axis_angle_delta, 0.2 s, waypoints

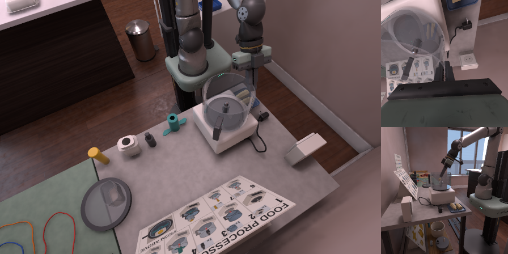R 447 15 244, 47 -10 -88, 17 98 -2, 4. Base. Camera 735 -347 747, -45 19 -87, 48 88 -6

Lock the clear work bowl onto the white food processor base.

position: 2.3 -0.8 0.0; rotation: -0.03 0.00 -1.00 16.6; gripper: 0.0
base: 0.0 0.0 0.0
